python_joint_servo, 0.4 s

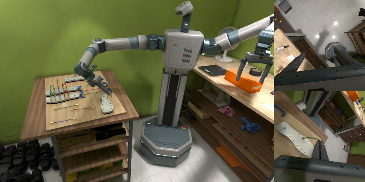R joints 74 78 -83 81 127 -93 -150, 468 -507 167, -21 62 -75, 54 72 44, 2. L joints -21 128 27 117 122 -76 39, 472 380 370, 0 0 -100, 0 -100 0, 128. Torso joints 735. Base. Camera 1527 -204 833, -86 -8 -51, -12 99 4
right.servo_j([1.290, 1.366, -1.453, 1.420, 2.223, -1.618, -2.625])
right.gripper.move(0.002)
left.servo_j([-0.368, 2.228, 0.479, 2.049, 2.131, -1.323, 0.687])
left.gripper.move(0.128)
torso.move(0.735)
base.move(0.000, 0.000, 0.000)

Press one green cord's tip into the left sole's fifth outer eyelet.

right.servo_j([1.362, 1.206, -1.606, 1.324, 2.095, -1.725, -2.424])
right.gripper.move(0.000)
left.servo_j([-0.362, 2.229, 0.481, 2.046, 2.137, -1.330, 0.684])
torso.move(0.732)
